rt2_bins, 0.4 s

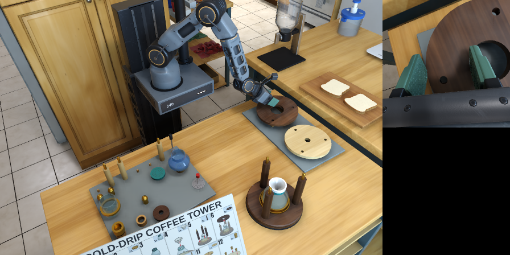R 387 373 935, 16 75 -64, 98 -21 0, 61. Base. Camera 1201 -455 1837, -65 32 -69, 50 86 -7

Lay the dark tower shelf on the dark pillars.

0 128 128 137 128 127 128 113 128 128 128
